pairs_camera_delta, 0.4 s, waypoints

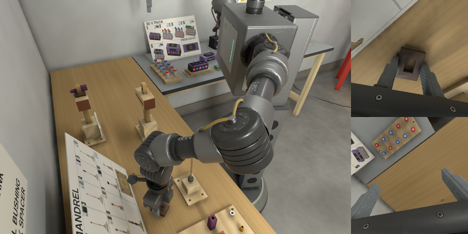R -142 -600 1200, 0 78 62, 5 62 -78, 110. L -53 308 751, 0 78 62, 44 -56 70, 39. Base. Camera 724, 0 -78 -63

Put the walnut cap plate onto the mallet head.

R: position x=+0 y=+0 z=+0 | L: position x=-3 y=-45 z=-9 rotation rx=+0.0 ry=+0.1 rz=-0.1 grip=-10 | base forward=+0 left=+0 turn_left=+0.0
